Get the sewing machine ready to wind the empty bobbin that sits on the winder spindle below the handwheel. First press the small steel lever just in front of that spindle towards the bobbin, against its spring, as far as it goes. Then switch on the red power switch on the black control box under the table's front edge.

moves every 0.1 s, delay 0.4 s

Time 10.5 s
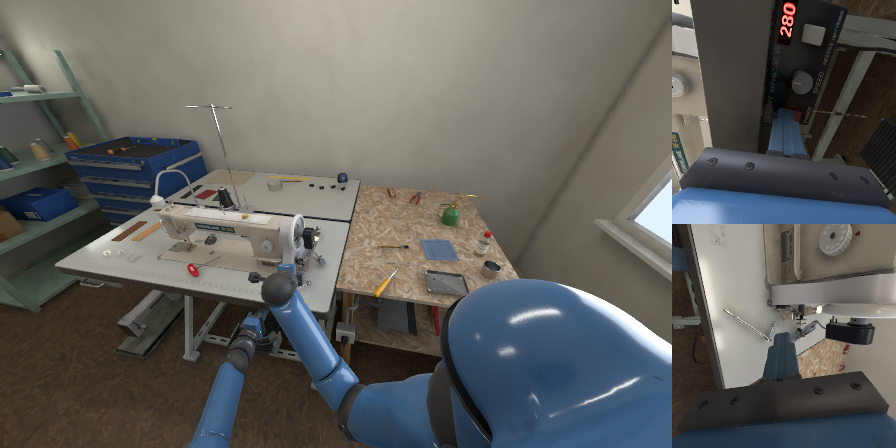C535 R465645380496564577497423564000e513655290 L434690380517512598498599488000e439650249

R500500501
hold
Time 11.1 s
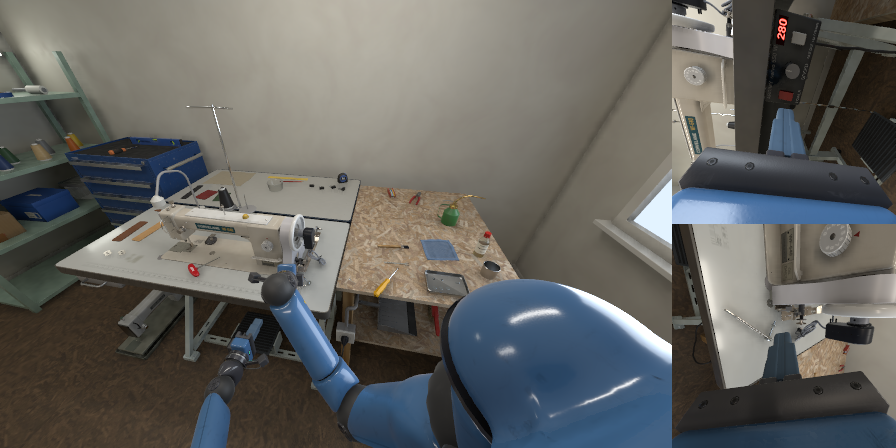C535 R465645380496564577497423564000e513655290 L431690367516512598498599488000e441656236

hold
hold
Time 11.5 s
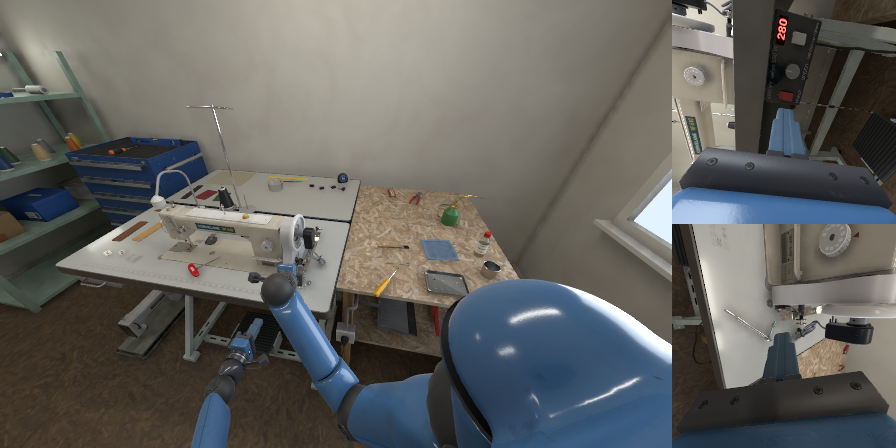C535 R464644380496564577497423564000e513655290 L431689367516512598498599488000e441656236

R500500500500500500540 L495498476500500500540
R500499499500500500540 L494497471500500500540
R500499499500500500540 L495497469500500500540
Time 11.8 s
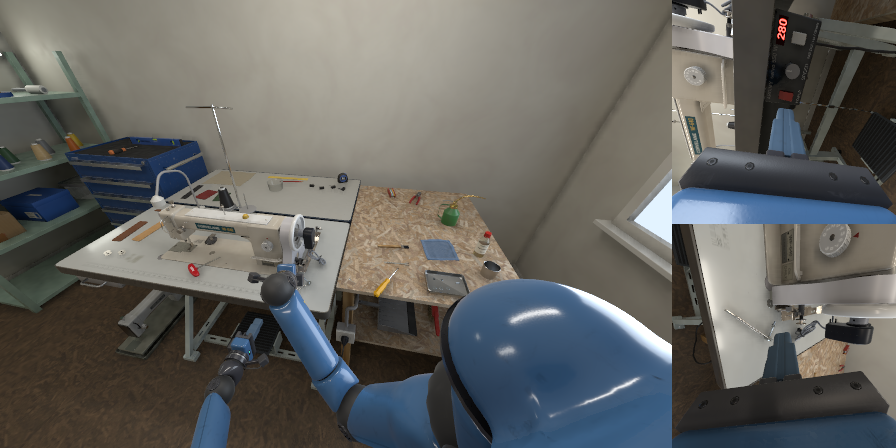C535 R464644379496564577497423564000e513655290 L431689366516512598498599488000e441657235

R500500500500500500540 L494496471500500500540
R500500500500500500540 L495497476500500500540
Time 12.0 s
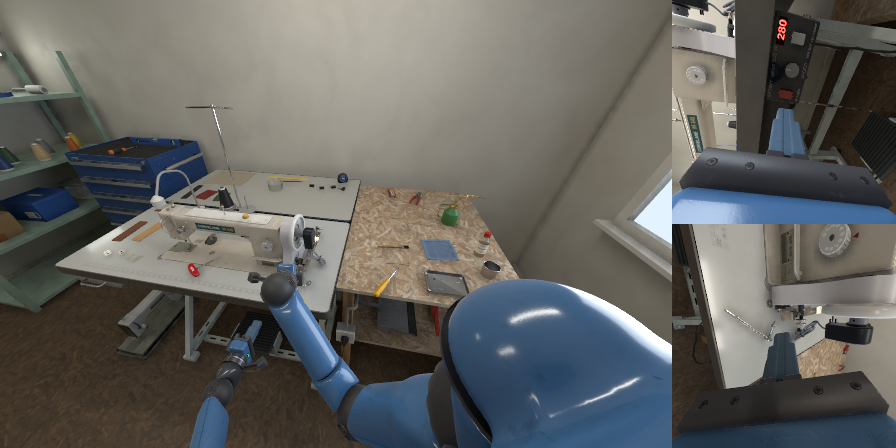C535 R464645379496564577497423564000e513655290 L430689362516512598498599488000e442658230

R500500500500500500540 L496498482501500500540
R500500500500500500540 L499499491501500500540
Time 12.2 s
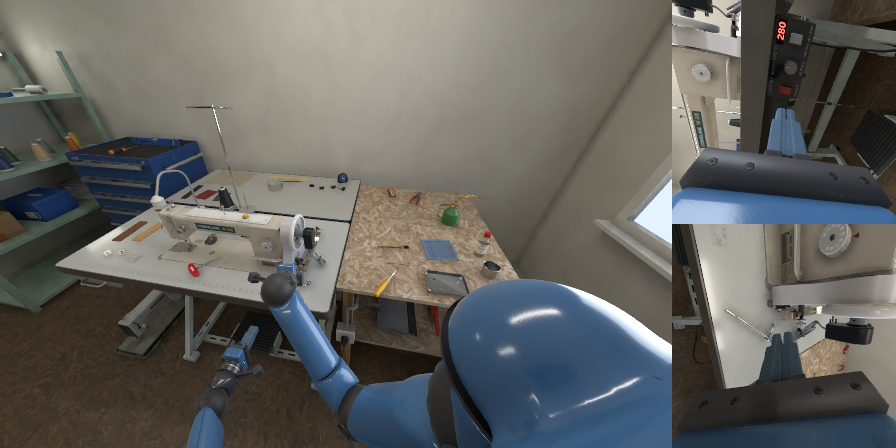C535 R464644379496564577497423564018e513655291 L429688356516512598498599488014e443660223

L500499497500500500529
L500499500
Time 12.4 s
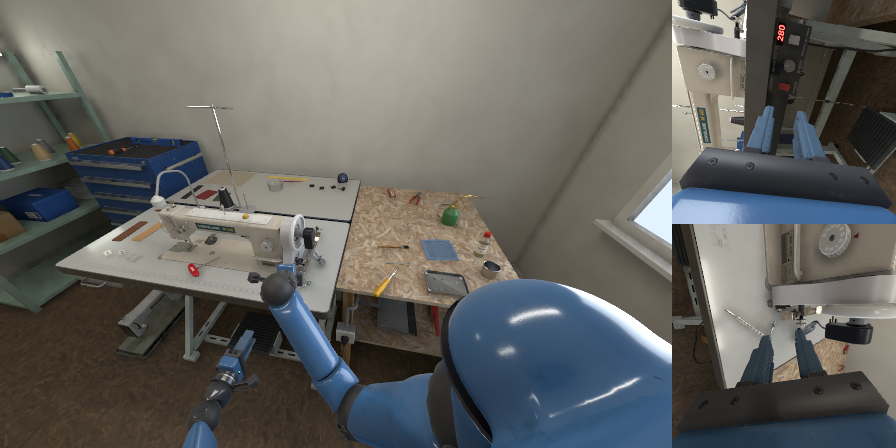C535 R464644380496564577497423564046e513655291 L427688349516513598498599488043e444661218

hold
hold
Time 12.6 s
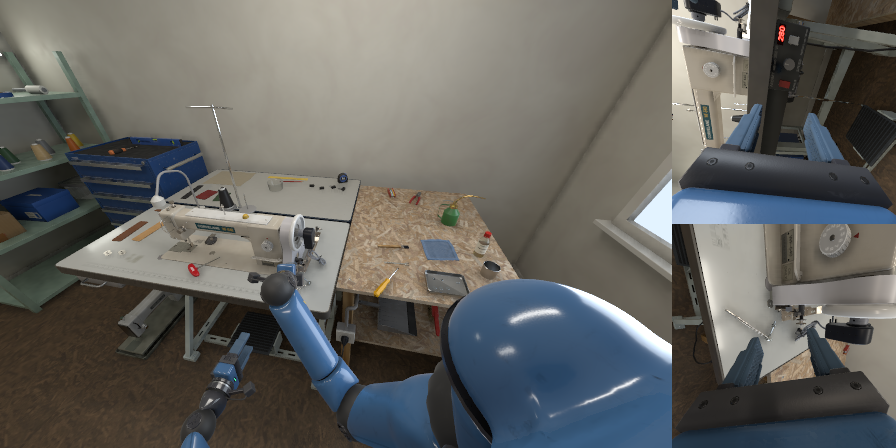C535 R464644379496564577497423564075e513655291 L427688346516512598498599488072e445661216

hold
hold
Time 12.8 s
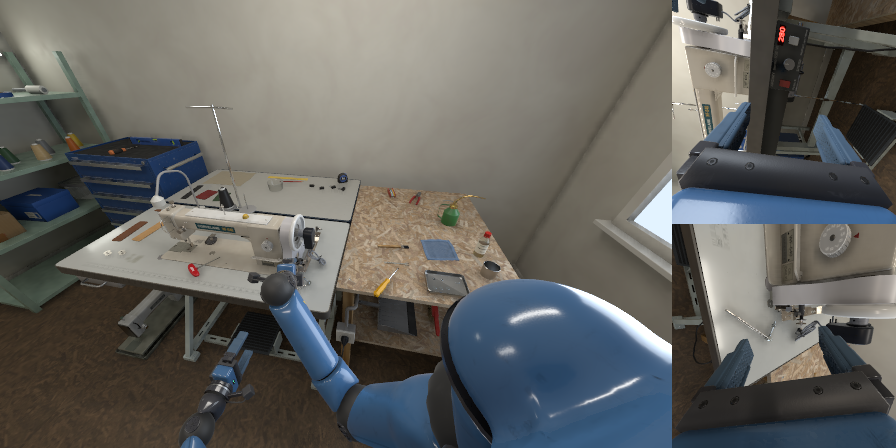C535 R464644379496564577497423564094e513655291 L427687346516512598498599488094e445661216

hold
hold
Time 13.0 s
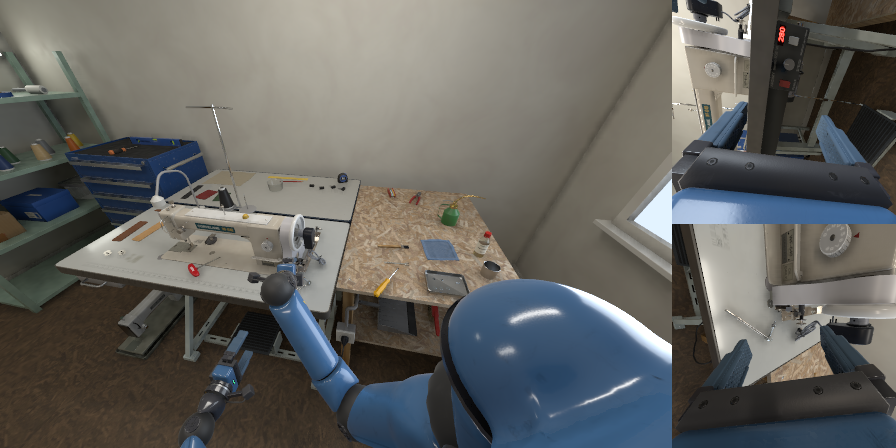C535 R464645379496564577497423564094e513655290 L427687346516512598498599488094e445661216

hold
hold
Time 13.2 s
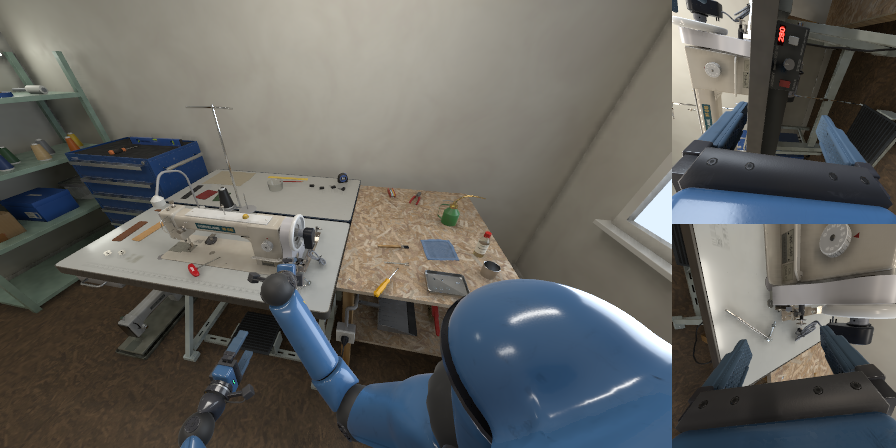C535 R464645379496564577497423564094e513655291 L427687346516512598498599488094e445661216

hold
hold
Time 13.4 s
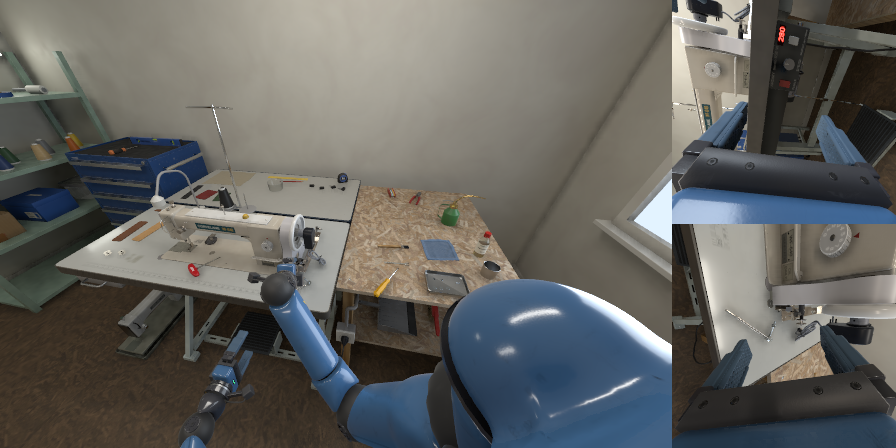C535 R464645379496564577497423564094e513655290 L427687346516512598498599488094e445661216

hold
hold
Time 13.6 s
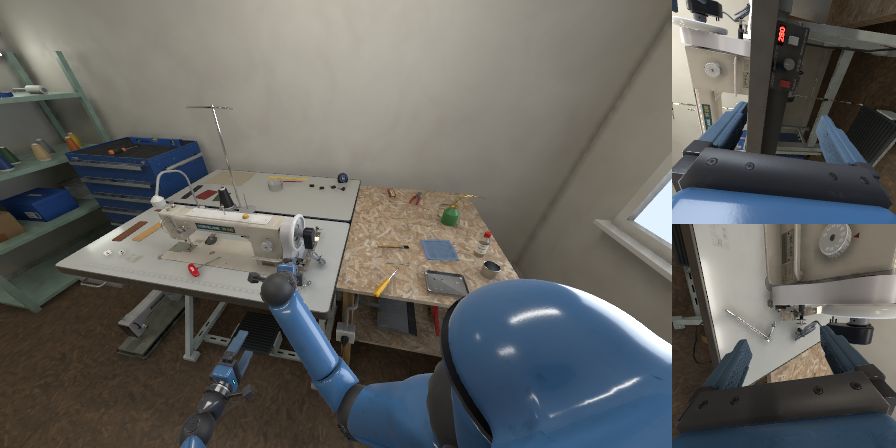C535 R464645379496564577497423564094e513655290 L427687346516512598498599488094e445661216

done
